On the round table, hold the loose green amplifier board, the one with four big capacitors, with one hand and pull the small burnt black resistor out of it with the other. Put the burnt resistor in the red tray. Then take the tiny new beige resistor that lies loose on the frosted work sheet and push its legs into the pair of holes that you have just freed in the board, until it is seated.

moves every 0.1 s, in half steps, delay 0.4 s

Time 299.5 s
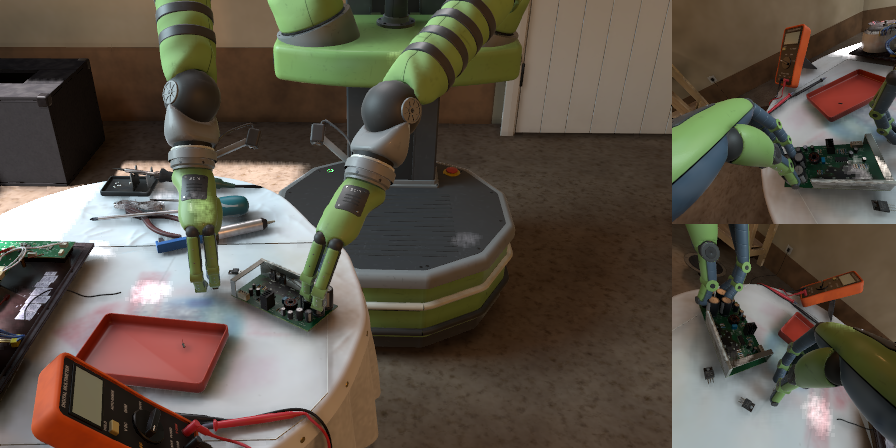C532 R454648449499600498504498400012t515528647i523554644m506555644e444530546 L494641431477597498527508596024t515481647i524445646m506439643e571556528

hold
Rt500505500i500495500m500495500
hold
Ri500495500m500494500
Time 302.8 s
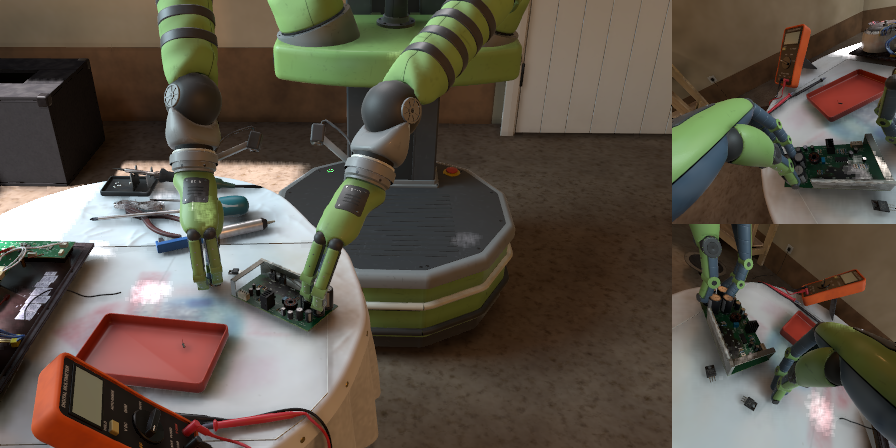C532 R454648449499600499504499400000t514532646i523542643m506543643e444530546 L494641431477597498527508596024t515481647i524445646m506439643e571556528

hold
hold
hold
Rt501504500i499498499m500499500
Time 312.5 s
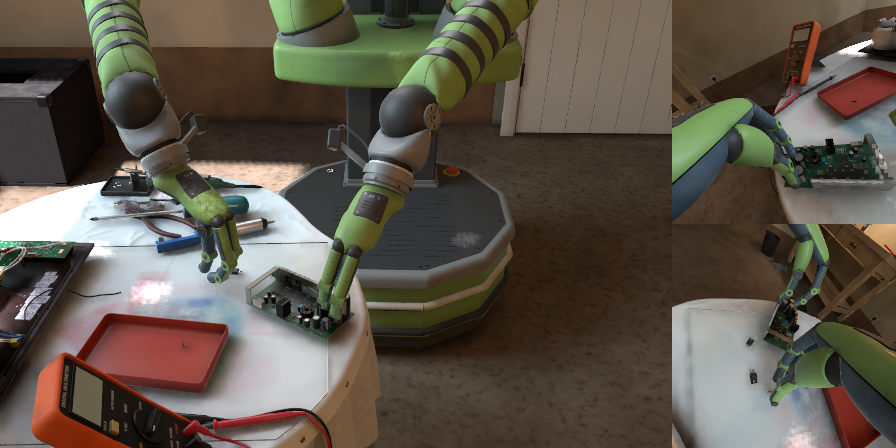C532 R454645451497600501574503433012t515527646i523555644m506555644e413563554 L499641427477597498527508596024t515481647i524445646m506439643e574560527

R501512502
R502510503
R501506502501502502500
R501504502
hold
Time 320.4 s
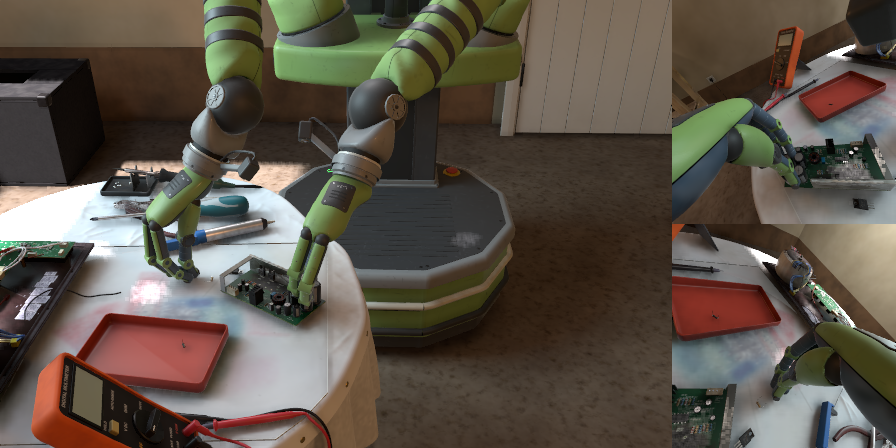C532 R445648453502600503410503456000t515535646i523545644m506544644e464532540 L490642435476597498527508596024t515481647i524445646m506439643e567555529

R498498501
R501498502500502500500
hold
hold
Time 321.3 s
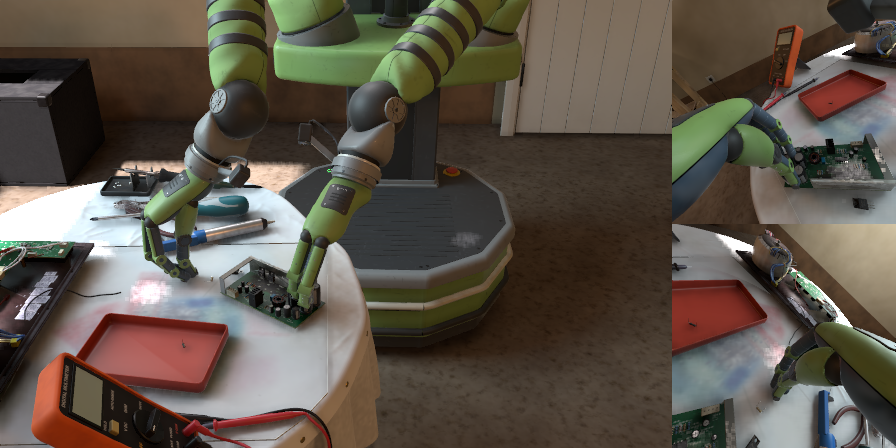C532 R445648454502600503404503471000t515535646i523545644m506544644e464535539 L490643435476597498527508596024t515481647i524445646m506439643e567555529

R529500496498490504500i500503500
R529500496498490504500
R529500496497490502500
R526500495497492502500t500499500
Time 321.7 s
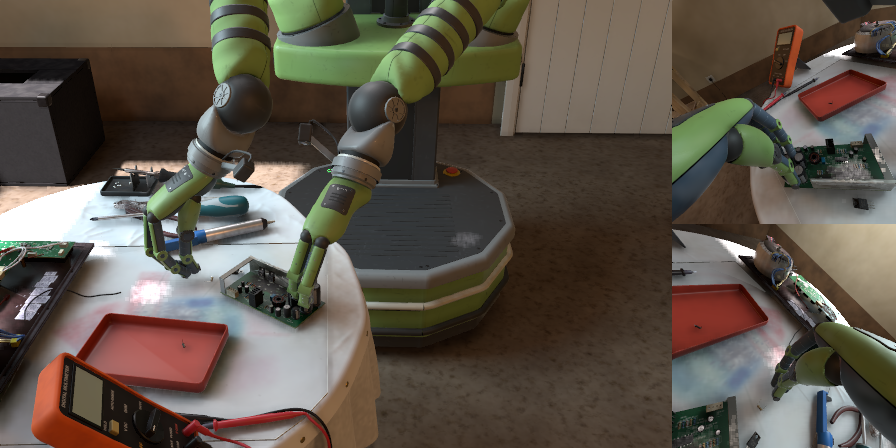C532 R447646453501600502406501467001t515533646i523549644m506550643e467533540 L490643435476597498527508596024t515481647i524445646m506439643e567555529

R520502497498494501500
R514500499500496503500
hold
hold
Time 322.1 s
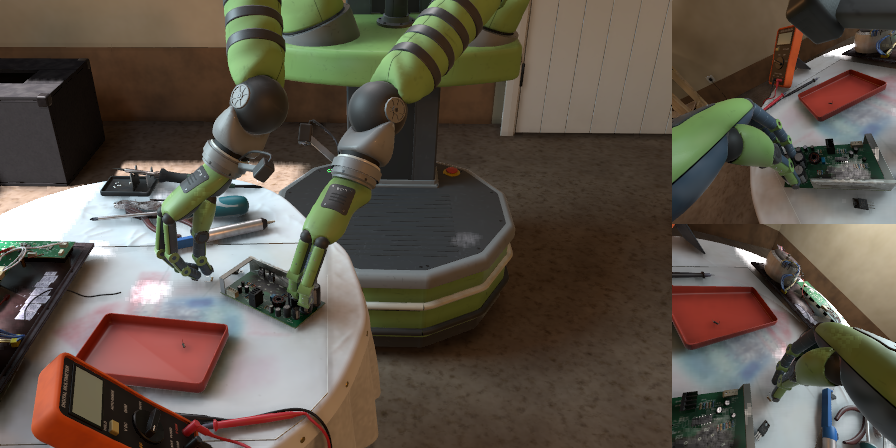C532 R452646452499600500407499462003t515533646i523550644m506550644e470533540 L490643435476597498527508596024t515481647i524445646m506439643e567555529

hold
R501502502
R501504502
R501506502
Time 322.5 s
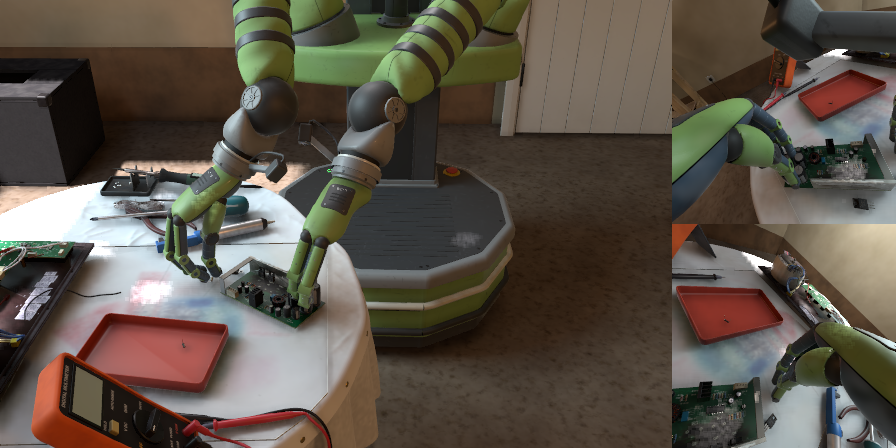C532 R454646451498600500408498460003t515533646i523550644m506550644e471533540 L490643435476597498527508596024t515481647i524445646m506439643e567555529

R500506500
R500506500
R500506500
R501504502
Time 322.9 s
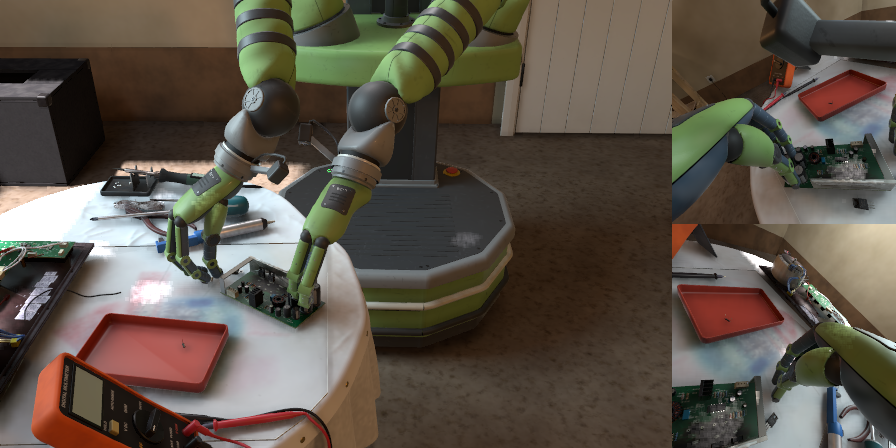C532 R454647451498600500408498460003t515533646i523550644m506550644e471533539 L490643435476597498527508596024t515481647i524445646m506439643e567555529

R501504502
R500504503t500499500
hold
hold
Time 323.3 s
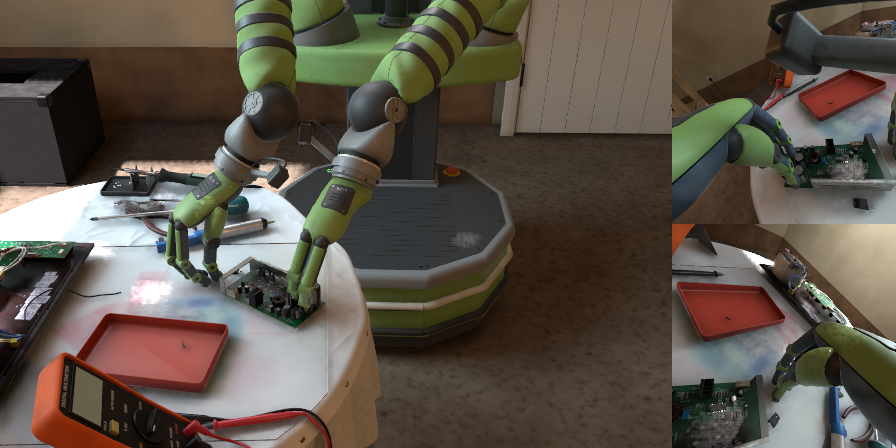C532 R454648451498600500408498460003t515533646i523550644m506550644e472534539 L490643435476597498527508596024t515481647i524445646m506439643e567555529

Rt500505499i500495500m500495500
hold
Ri500495500m500495500
Rt500503500i499498499m500499499
Rt500507500i499496498m500498499
Rt501510499i498495497m500498498
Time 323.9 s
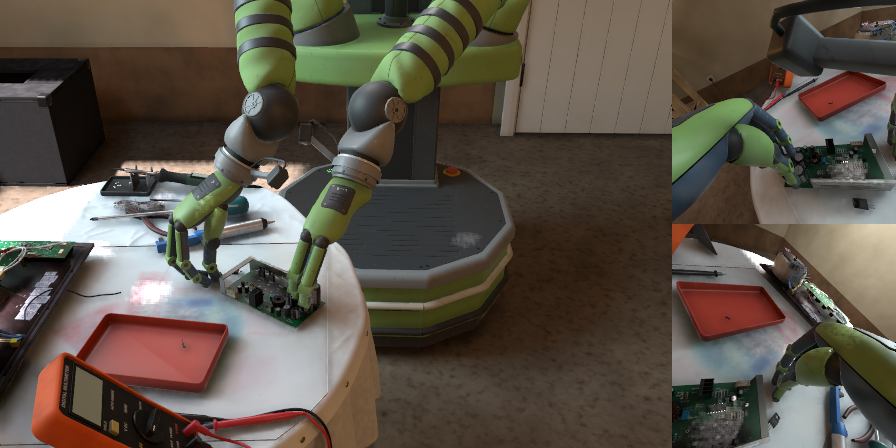C532 R454649451498600500408498460000t515535646i524547644m506547644e471534539 L490643435476597498527508596024t515481647i524445646m506439643e567555529

hold
Rt501509499
hold
hold
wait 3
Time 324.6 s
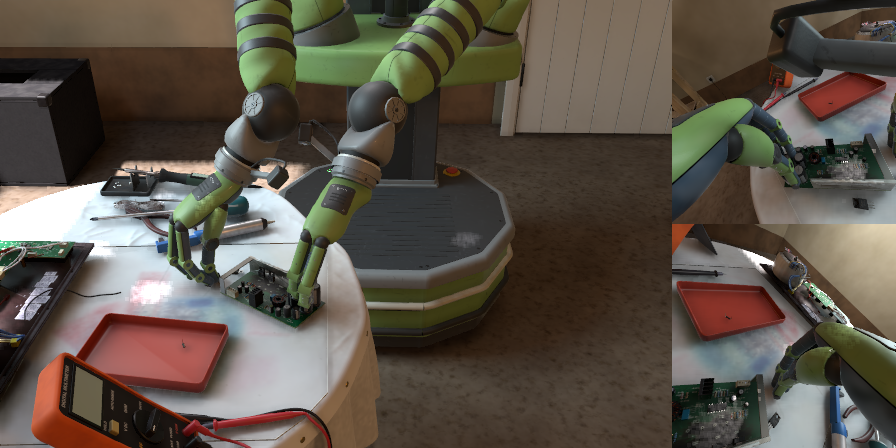C532 R454649451498600500408498460000t515537645i523546643m506547644e472534539 L490643435476597498527508596024t515481647i524445646m506439643e567555529

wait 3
R501498502
R501496502
R501492502i499495498
R498490501
R500486500
R501486502m500496498 L501504504
R501486502t501508499
R501488502m500496499
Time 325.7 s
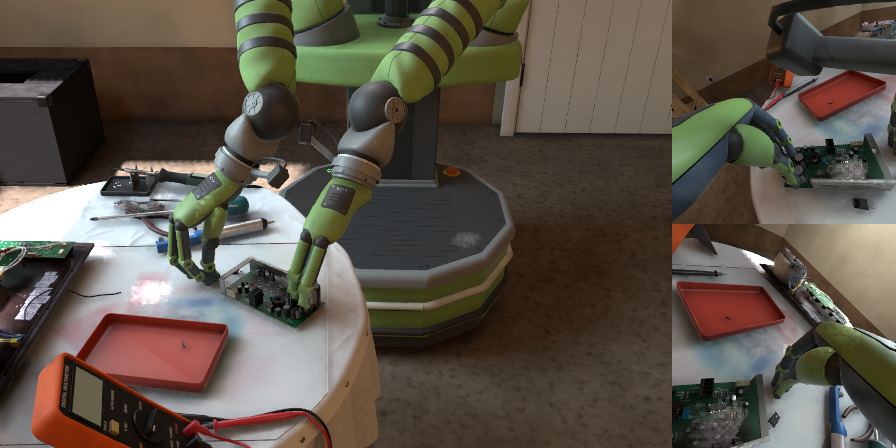C532 R454648451498600500408498460000t515537645i523546643m506547644e471534539 L490643435476597498527508596024t515481647i524445646m506439643e567555529

hold
R501494502t501508499i499494498
Rt501509499m500496498
Ri498493498m500495498
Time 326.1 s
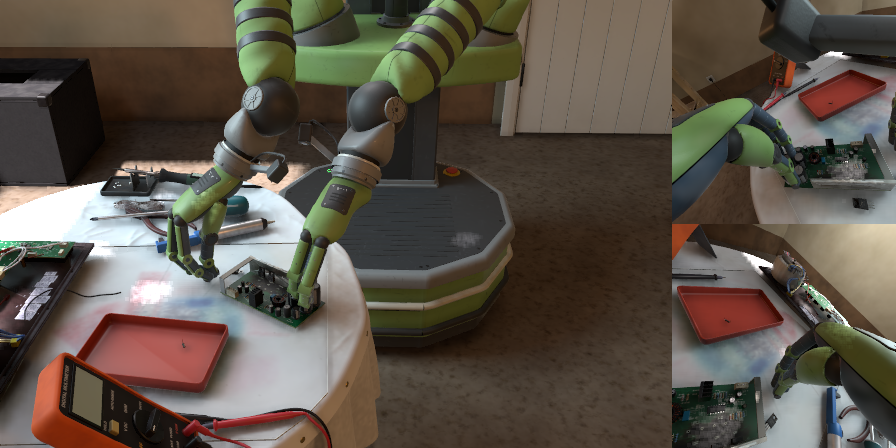C532 R454646451498600500408498460000t515538645i523546644m506547644e471533540 L490643435476597498527508596024t515481647i524445646m506439643e567555529

hold
hold
Rt501512499i498492497m499495497
Rt501510499i498493497
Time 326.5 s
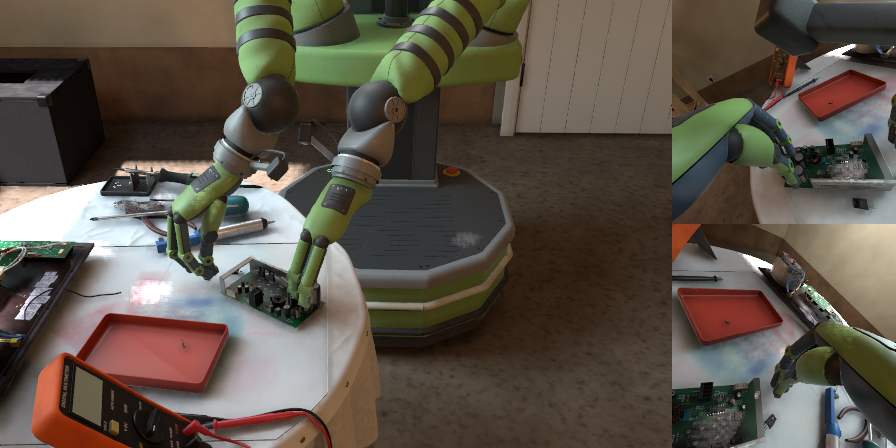C532 R454646451498600500408498460000t514538645i524546644m506547645e471532540 L490643435476597498527508596024t515481647i524445646m506439643e567555529

Rt501507500i499495498m500496498
hold
hold
Rt501508499i499494497
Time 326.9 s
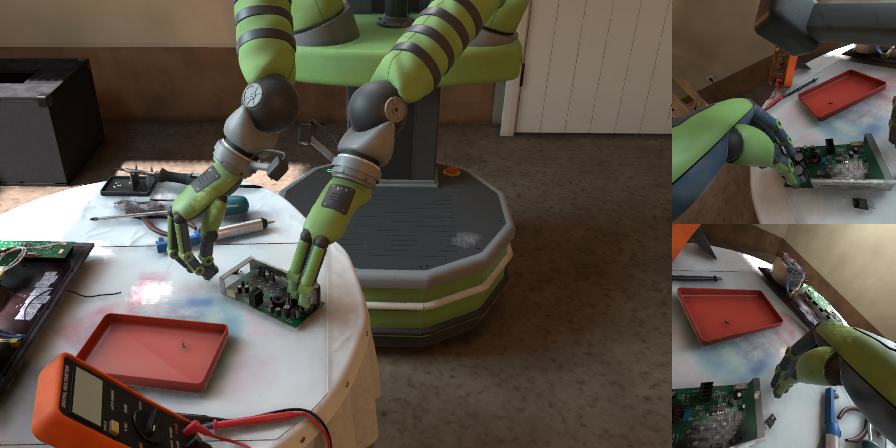C532 R454646451498600500408498460000t514539645i523545644m506546645e471532540 L490643435476597498527508596024t515481647i524445646m506439643e567555529

Rt501509499i498494497
Rt501510499m499495497
Rt502511499i498493497
Rt502512499
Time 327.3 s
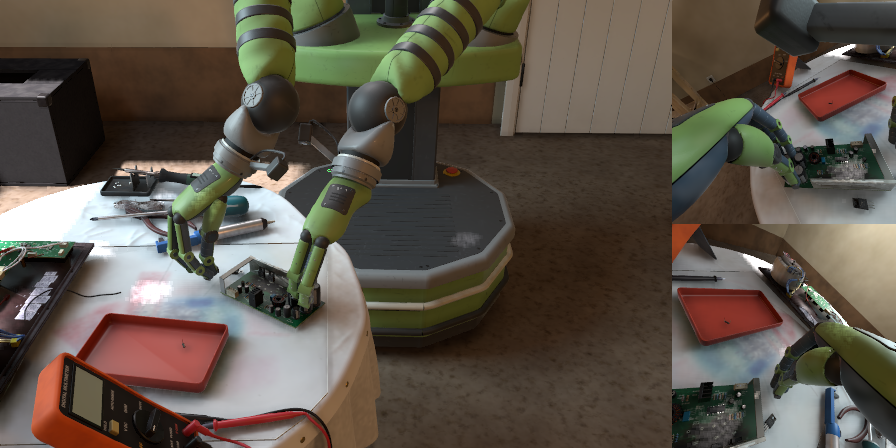C532 R454646451498600500408498460000t514538646i524545644m507546645e471532540 L490643435476597498527508596024t515481647i524445646m506439643e567555529

Rt502513498i498492496
Rt502510499i498494497
Rt501506499i498496498m500496498
hold
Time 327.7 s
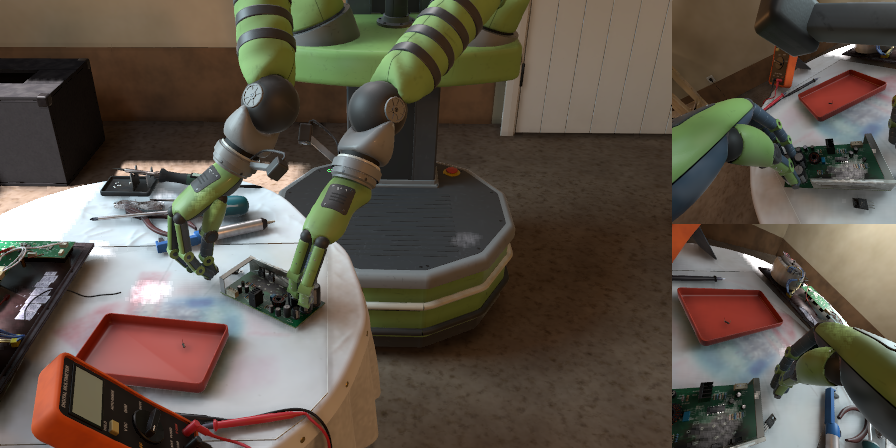C532 R454646451498600500408498460000t514538645i524544644m506546645e471532540 L490643435476597498527508596024t515481647i524445646m506439643e567555529

Ri498495498
hold
hold
R501498502500498500500
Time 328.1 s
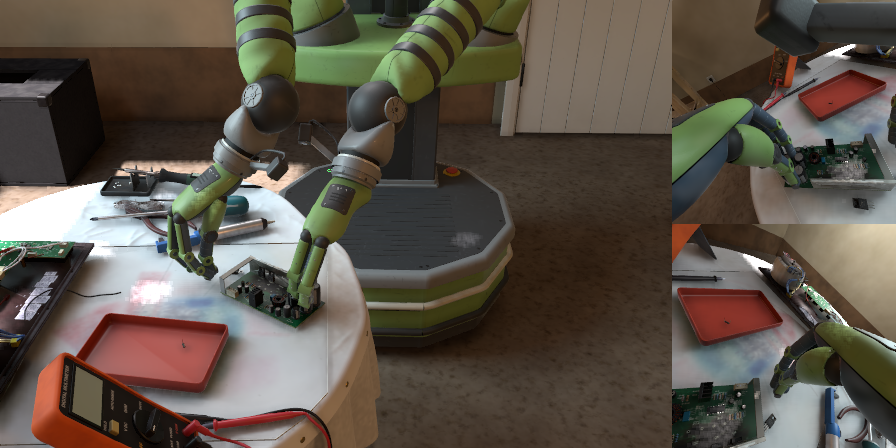C532 R454646451498600500408498460000t514538645i524545644m506546645e471532540 L490643435476597498527508596024t515481647i524445646m506439643e567555529

hold
R501498502500496500500
R500498503500494500500
R500498503500492500500
R500498500500490500500
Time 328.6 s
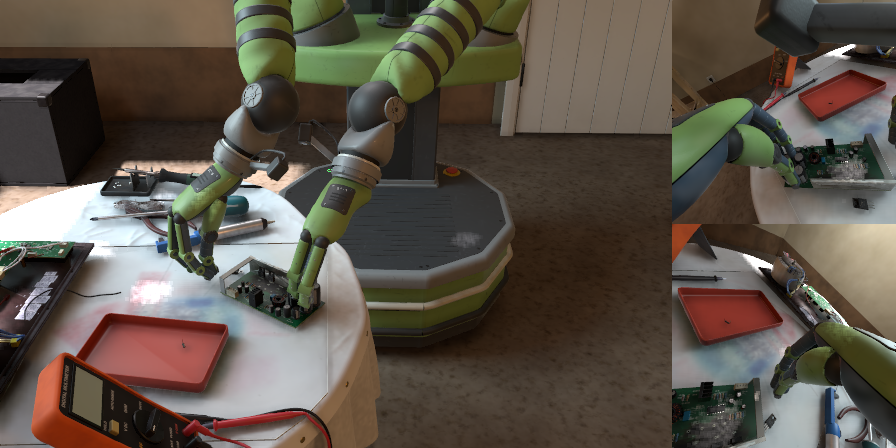C532 R454646451498600500408498460000t514538645i524545644m506546645e471532540 L490643435476597498527508596024t515481647i524445646m506439643e567555529

R500496500500488500500
R501496502499486498500
R501496502499484498500
R502496503500480500500
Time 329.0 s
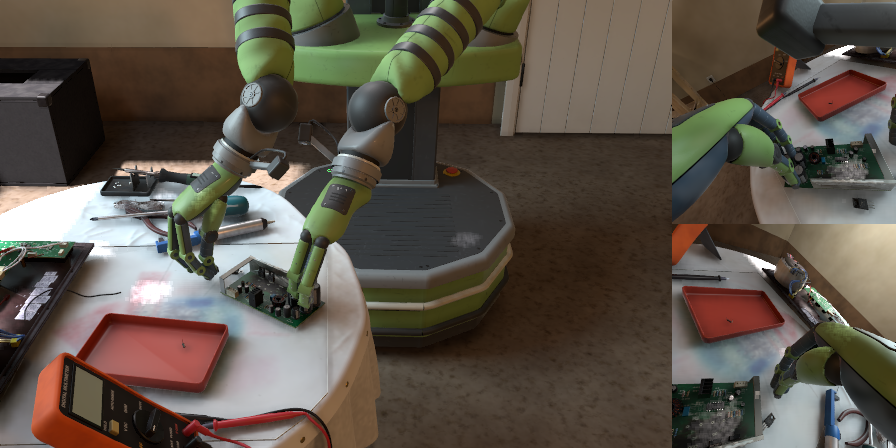C532 R454646451498600500410498456000t514538645i524545644m506546645e471531540 L490643435476597498527508596024t515481647i524445646m506439643e567555529

R501498502500478500500
R502498503500476500500
R501496502500474500500
R500496503500472500500
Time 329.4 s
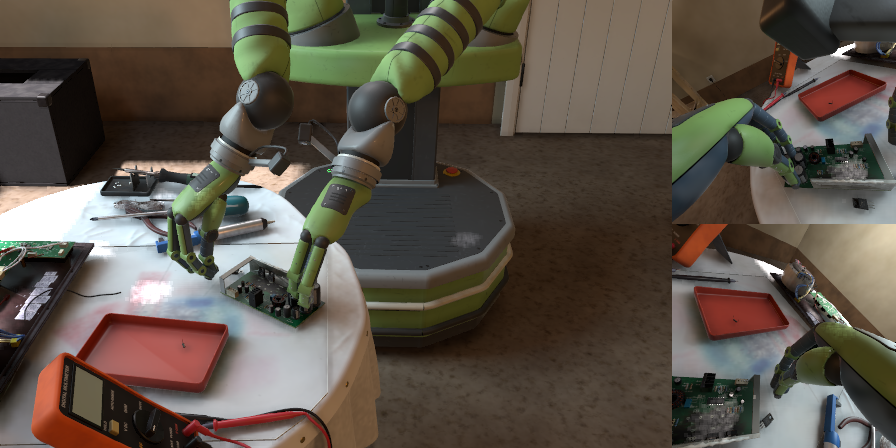C532 R454645451498600500415499447000t514538645i524545644m506546645e470530541 L490643435476597498527508596024t515481647i524445646m506439643e567555529

R500496503500472500500
R501498504500472500500
R502496503497472500500
R501496502499472498500
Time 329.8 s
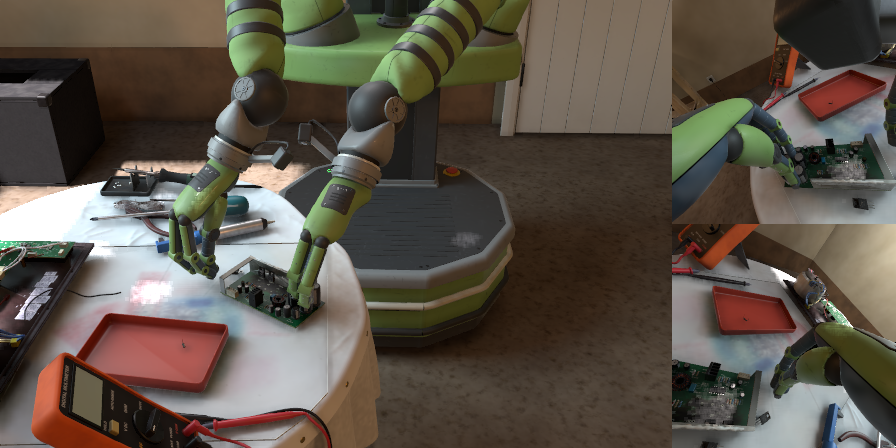C532 R454645451498600500423499436000t514538645i524545644m506546645e468527542 L490643435476597498527508596024t515481647i524445646m506439643e567555529

R501496502500474500500e481494504
R501498502500478500500
R502498503500480500500
R500496503500482500500
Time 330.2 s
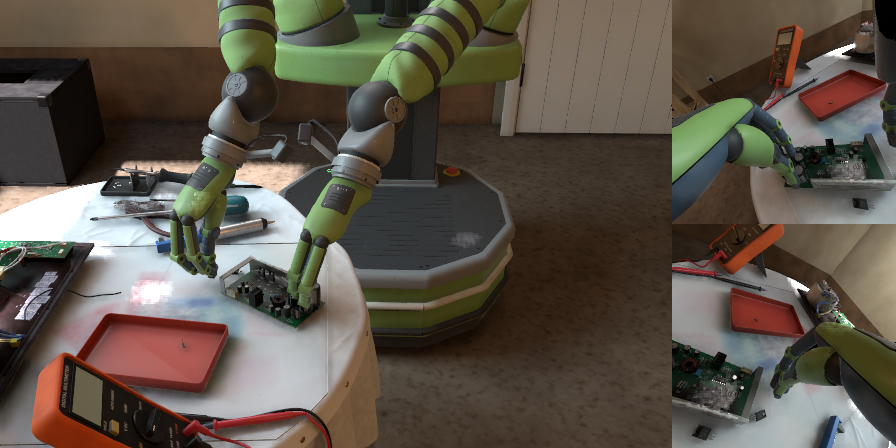C532 R454645452498600499435498424000t514538645i524545644m506546645e467525544 L490643435476597498527508596024t515481647i524445646m506439643e567555529

R500496503500486500500
R500496503500488500500
R501498502500490500500
R501498502499492498500
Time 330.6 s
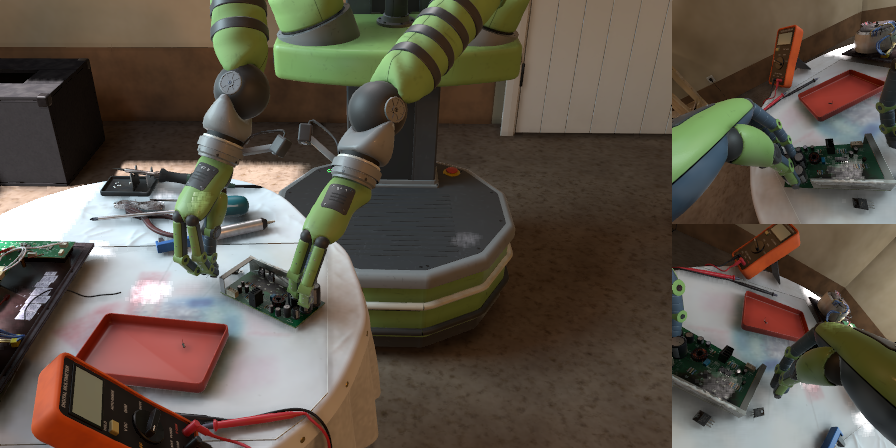C532 R454645452498600499445498417000t514538645i524545644m506546645e464524544 L490643435476597498527508596024t515481647i524445646m506439643e567555529

R501498502500494500500
R501498502500496500500
hold
R501498502
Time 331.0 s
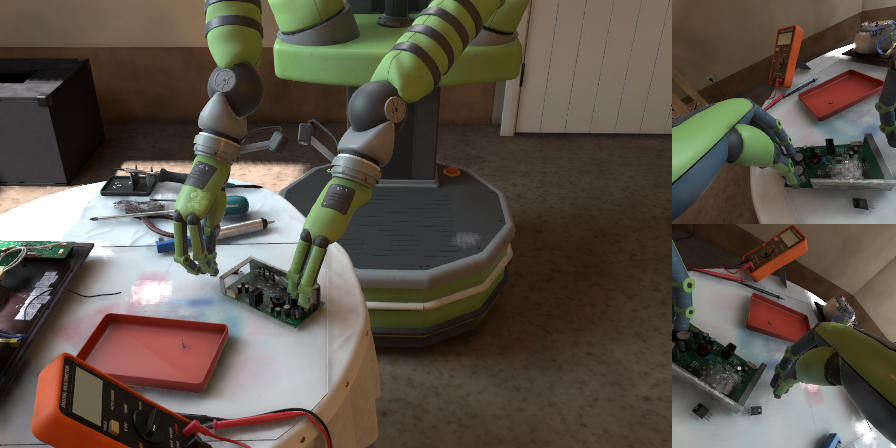C532 R454645452499600499450499413000t514538645i524545644m506546645e463523545 L490643435476597498527508596024t515481647i524445646m506439643e567555529

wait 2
R501498502500498500500
R501498502500496500500
hold
R501498502498494501500
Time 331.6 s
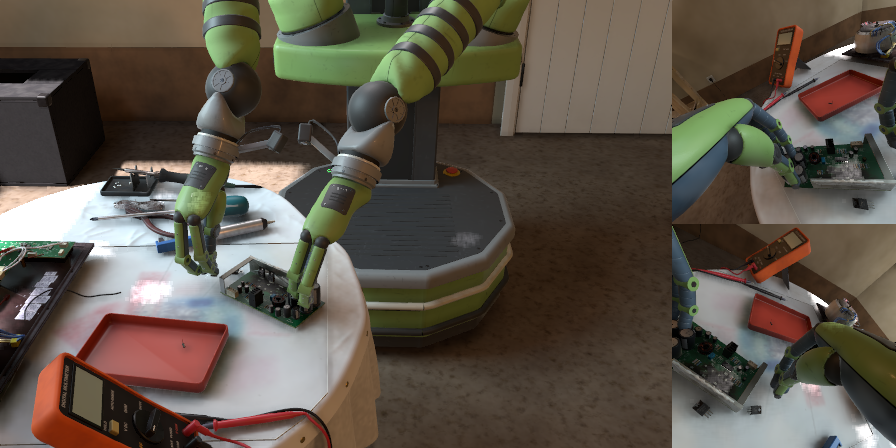C532 R454645452499600499452499412000t514538645i524545644m506546645e463523545 L490643435476597498527508596024t515481647i524445646m506439643e567555529

R500498503498492501500
R501498502500490500500
R501498502500488500500
R501498502500486500500
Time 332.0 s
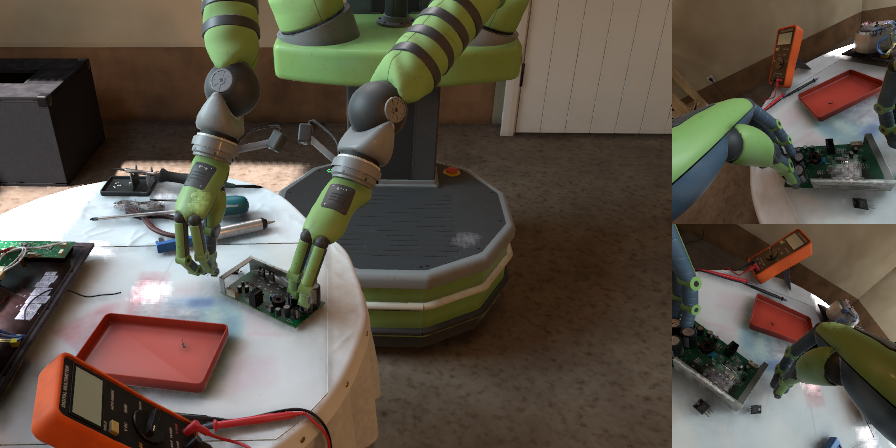C532 R454645452498600499454498411000t514538645i524545644m506546645e463523545 L490643435476597498527508596024t515481647i524445646m506439643e567555529

R502498503500484500500
R500498503500480500500
R500498503500478500500
R500498503499476498500
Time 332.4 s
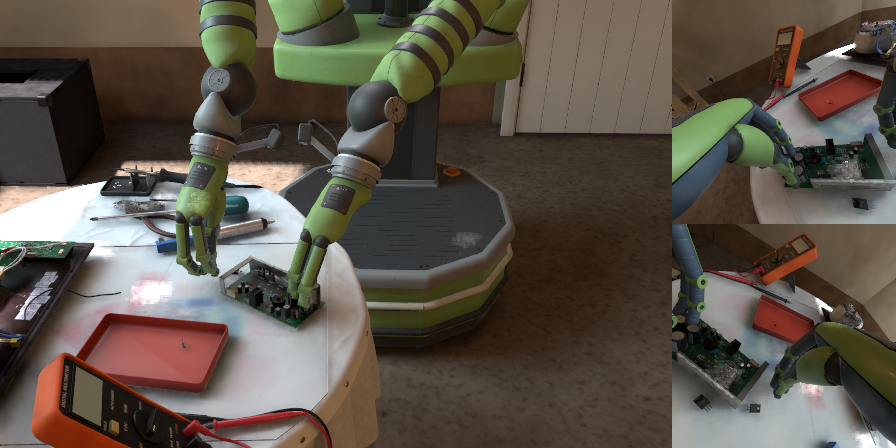C532 R454645452498600499460498408000t514538645i524545644m506546645e462522545 L490643435476597498527508596024t515481647i524445646m506439643e567555529

R501498504499474498500
R501498504499472498500
R501498504500472500500e468506504
R501498504500472500500
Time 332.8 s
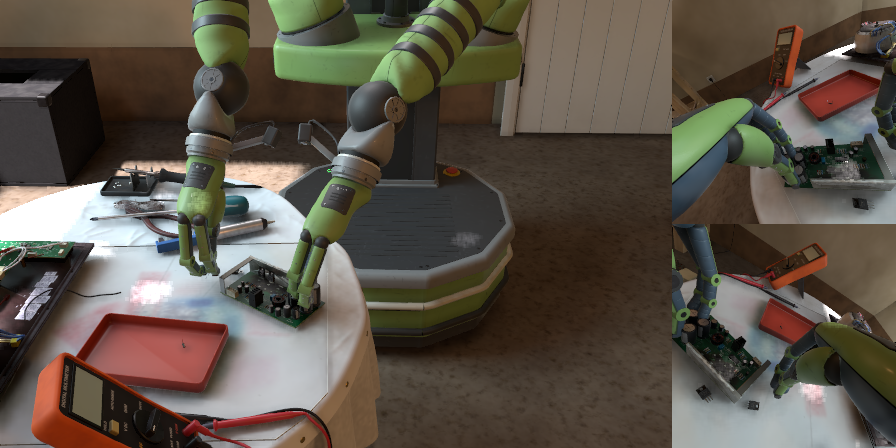C532 R454645452498600499471498404000t514538645i524545644m506546645e460522546 L490643435476597498527508596024t515481647i524445646m506439643e567555529

R501500504500472500500e442514508
R502500503500472500500
R500500503500474500500
R500498503500478500500
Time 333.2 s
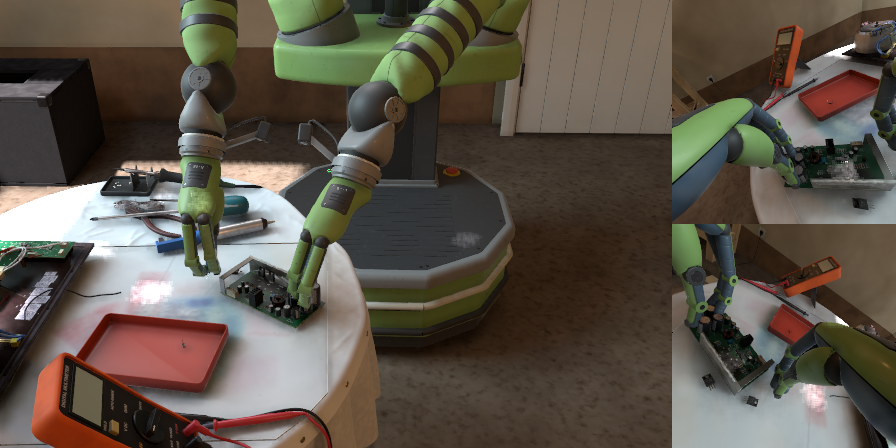C532 R454645452499600499489498401000t514538645i524545644m506546645e456522547 L489643435476597498527508596024t515481647i524445646m506439643e567555529

R500496503499480498500
R501496504499482498500
R500496503499484498500
R501498502500488500500
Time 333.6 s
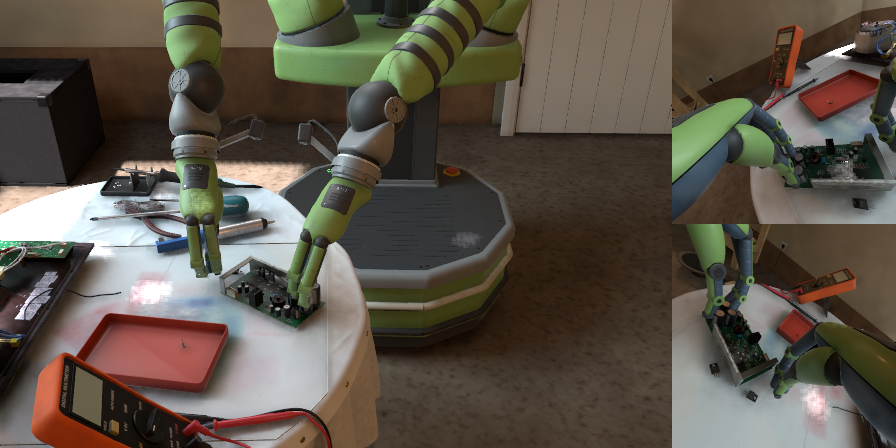C532 R454645452499600499502499400000t514538645i524545644m506546645e443525549 L489643435476597498527508596024t515481647i524445646m506439643e567555529

R501498502500490500500
R504498502500492500500
R502498503
R502498503500496500500
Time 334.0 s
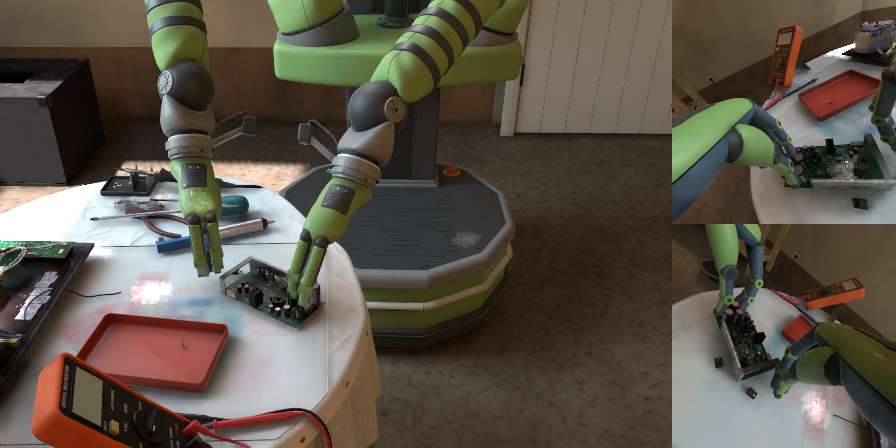C532 R454645453499600498512498401000t514538645i524545644m506546645e434529551 L489643435476597498527508596024t515481647i524445646m506439643e567555529

hold
R501498502
hold
hold
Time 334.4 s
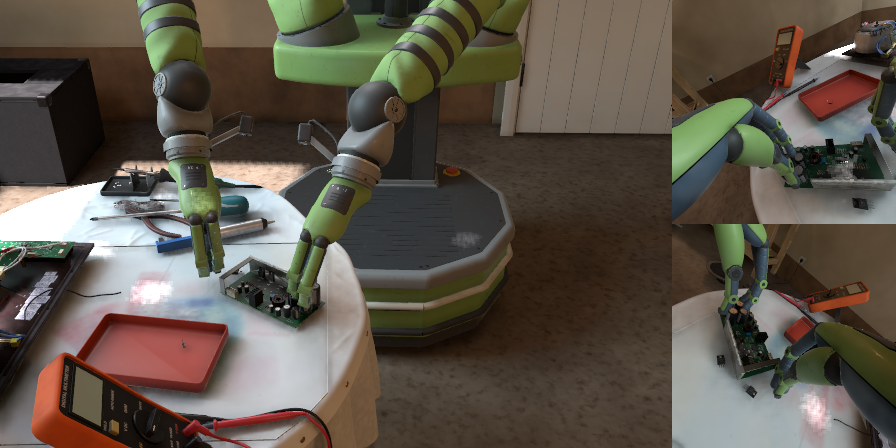C532 R454645453499600498516498401000t514538645i524545644m506546645e431531552 L489643435476597498527508596024t515481647i524445646m506439643e567555529

hold
hold
R501498502498500501500
R502498503497500502500
R502496503495500504500
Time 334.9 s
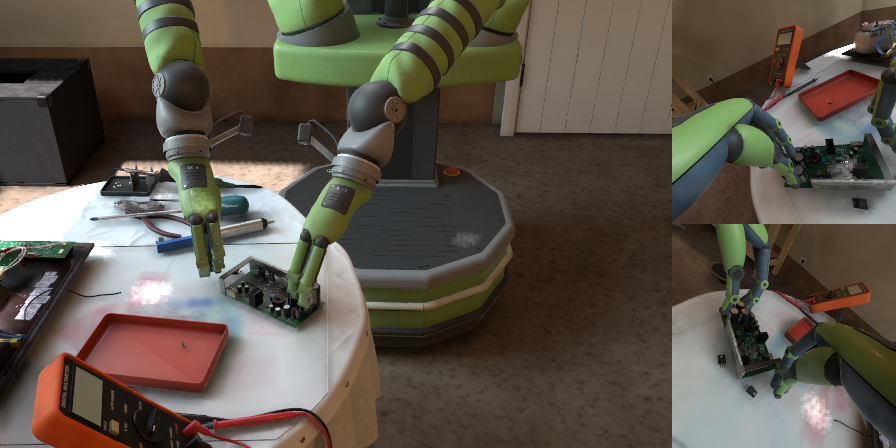C532 R454645453499600498516498401000t514538645i524545644m506546645e430531552 L489643435476597498527508596024t515481647i524445646m506439643e567555529

R502496503494500505500e540478490
R502498506493500508500e536480491
R506504511493498508500
R506502511490500510500
R503500508486500511500
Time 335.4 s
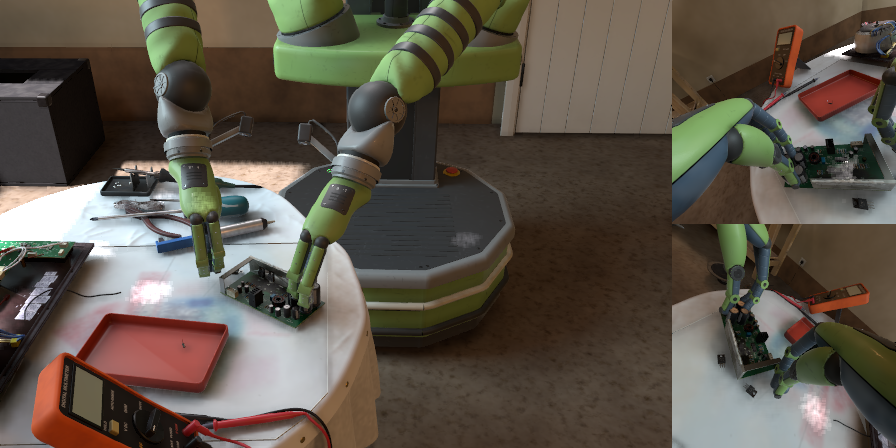C532 R454645453498600497516497401000t514538645i524545644m506546645e435528551 L489643435476597498527508596024t515481647i524445646m506439643e567555529

R502492503481500511500
R502492503481500511500
R504492505481500514500
R505494506481500514500
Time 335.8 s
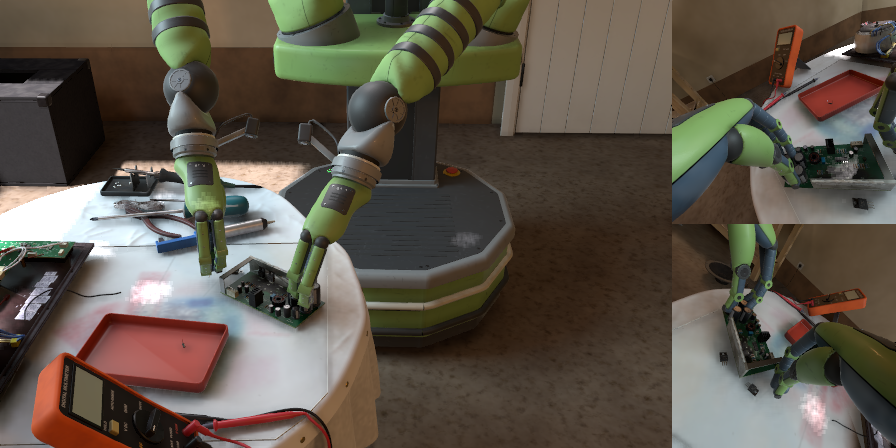C532 R454646454494599492517493402000t514538645i524545644m506546645e429530553 L489643435476597498527508596024t515481647i524445646m506439643e567555529

R505494506481500514500
R505496506481500514500
R505498506482500513500
R505498506484500512500
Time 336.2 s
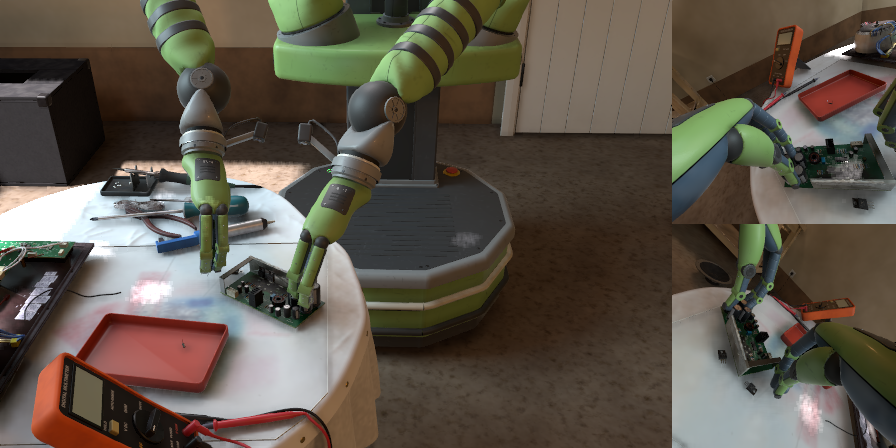C532 R454645454485597480518483403000t514538645i524545644m506546645e421535556 L489643435476597498527508596024t515481647i524445646m506439643e567555529

R504498505486498511500
R504498505487498509500
R502498503489500508500
R504498505492500506500
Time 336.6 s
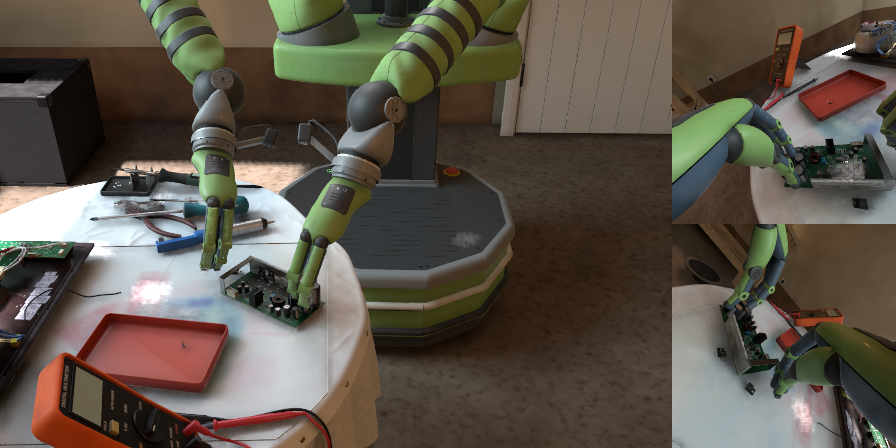C532 R454644454479593472519475405000t514538645i524545644m506546645e417539557 L489643435476597498527508596024t515481647i524445646m506439643e567555529

R502498503494500505500
R501498502495500504500
R501498502
hold
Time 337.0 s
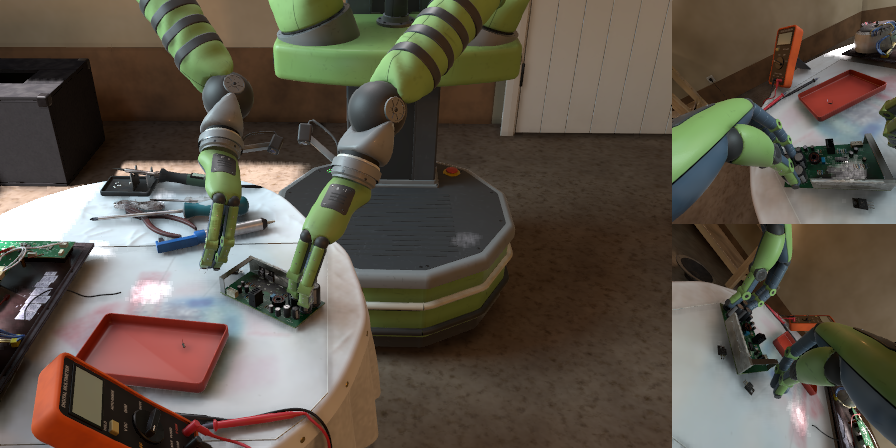C532 R454644454474590465521470407000t514538645i524545644m506546645e415542557 L489643435476597498527508596024t515481647i524445646m506439643e567555529

R501498502498500501500
hold
hold
hold
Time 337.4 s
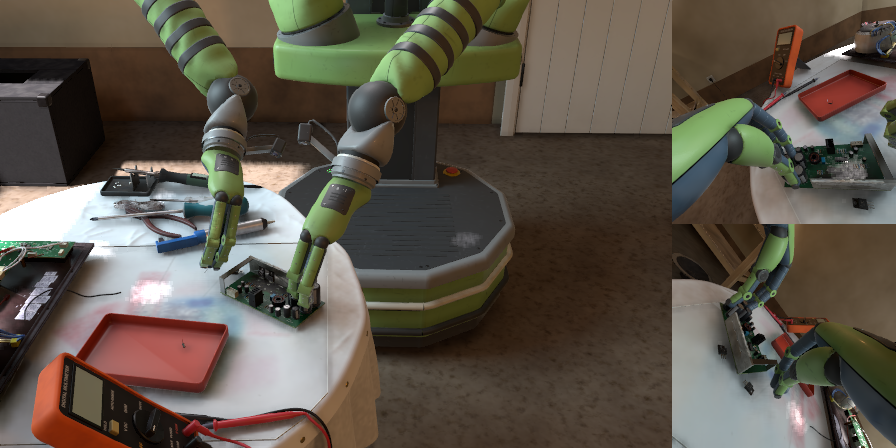C532 R454644454473589463521468408000t514538645i524545644m506546645e415543557 L489643435476597498527508596024t515481647i524445646m506439643e567555529

hold
R501498502502500499500
R501496502503500498500
R500496500503500498500
R500496500505500496500
R500498500505502496500
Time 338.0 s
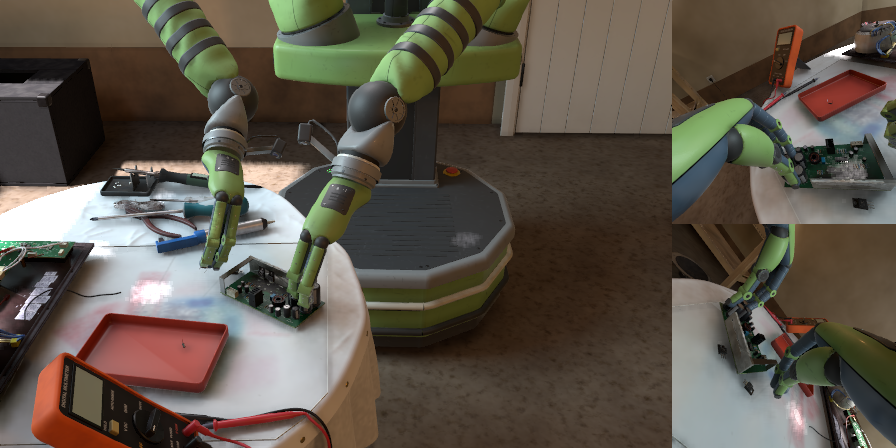C532 R454644454472588462522467408000t514538645i524545644m506546645e415543557 L489643435476597498527508596024t515481647i524445646m506439643e567555529

R502496499506502495500
R502496499508502494500
R500496497510500493500
R499496498511500492500
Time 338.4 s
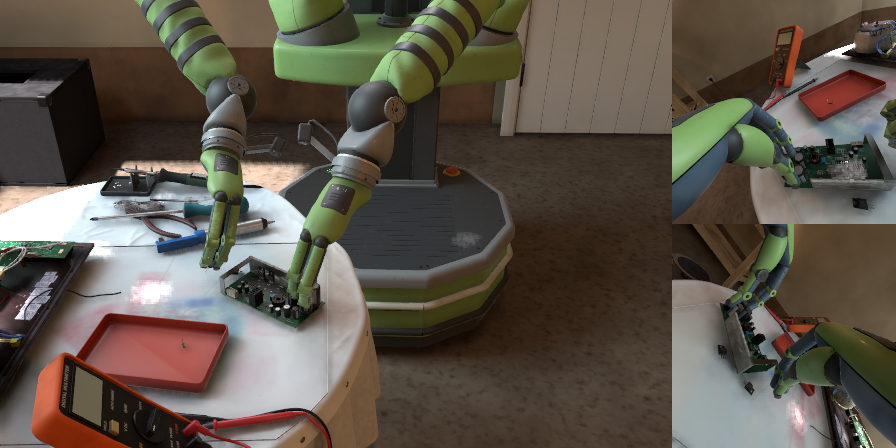C532 R454644454474590464521469407000t514538645i524545644m506546645e415542557 L489643435476597498527508596024t515481647i524445646m506439643e567555529

R499498498512500489500
R498496497512502489500
R498498497514502489500
R498496497516502488500
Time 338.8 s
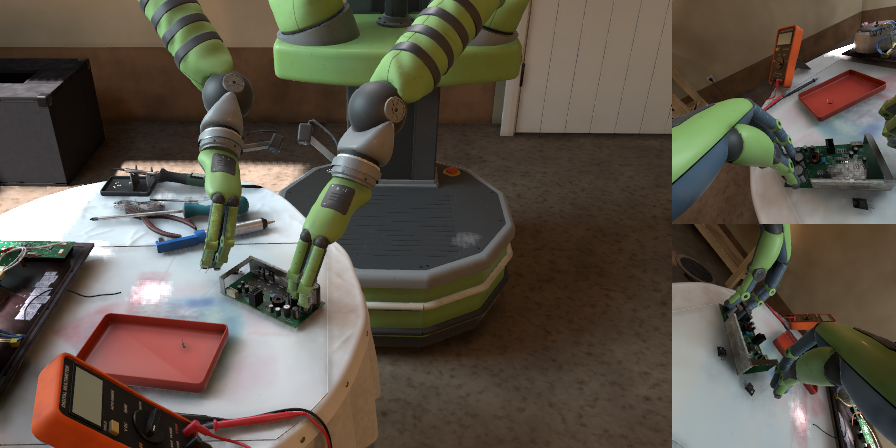C532 R454644454477592469519473406000t514538645i524545644m506546645e416540557 L489643435476597498527508596024t515481647i524445646m506439643e567555529

R498496497519500486500
R498496497520500483500
R499498496521502482500
R498498494520502483500e578456475
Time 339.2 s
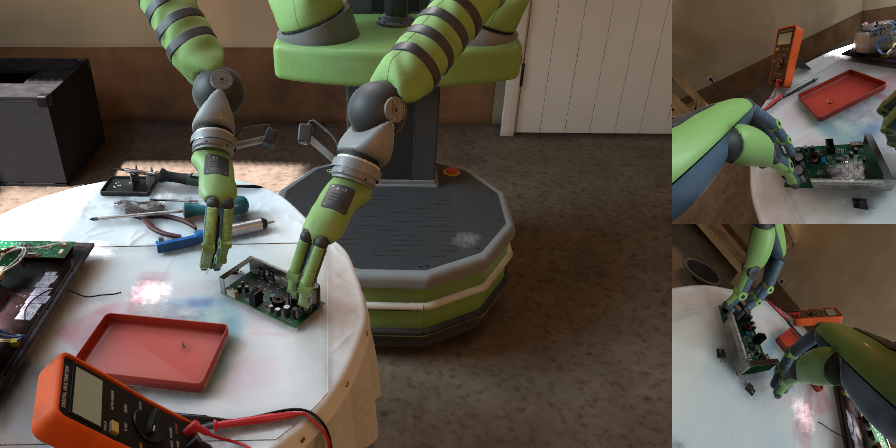C532 R454644454483596476517479404000t514538645i524545644m506546645e419537556 L489643435476597498527508596024t515481647i524445646m506439643e567555529

R499496496518502487500e583458474
R498492494512502489500t501502500i499498499m500498498
R498494494508502491500t501507500i499495498m500497498e531492487
R498496494508502491500
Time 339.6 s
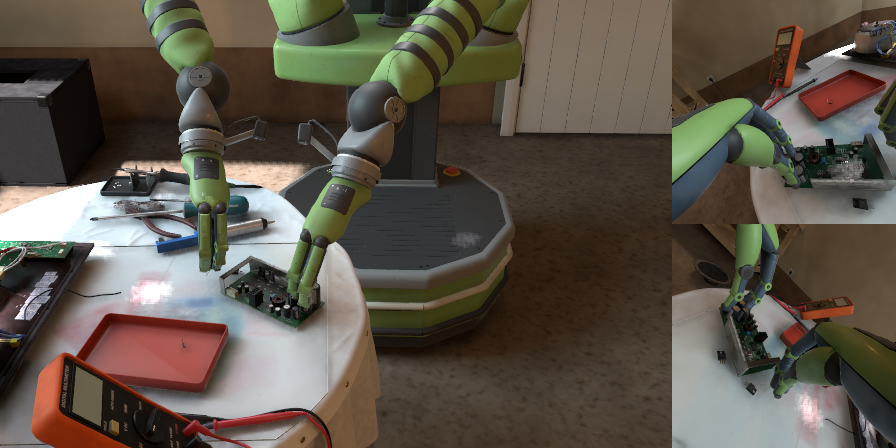C532 R454645454492599488515490402000t514538645i524545644m506546645e426531554 L489643435476597498527508596024t515481647i524445646m506439643e567555529

R499498496511502492500m500496498
R498500497516502488500t501509499i498494497
R498500497521500485500m500495497
R495500496521500482500t502511499i497493497
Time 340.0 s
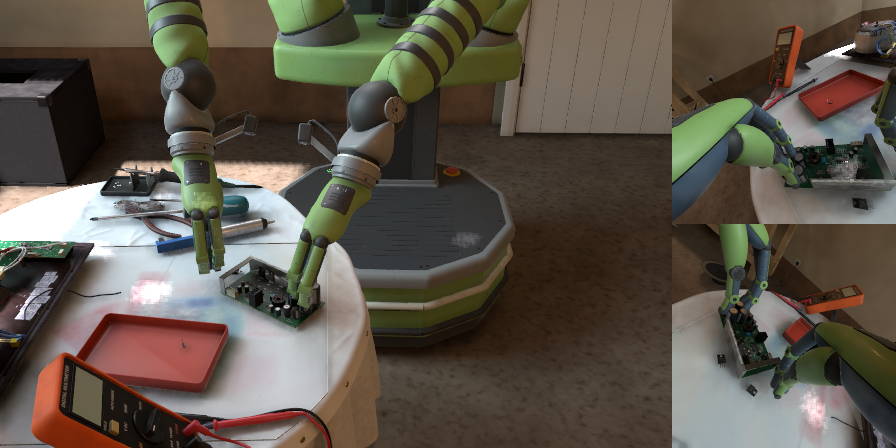C532 R454644453498600496514496401000t514538645i524545644m506546645e433528552 L489643435476597498527508596024t515481647i524445646m506439643e567555529

R495500496523500481500t502509499i498494498
R496500495520502480500t502507499i498496498m500496497
R498500497520502483500m500496498
R498500497518502484500 L502504503
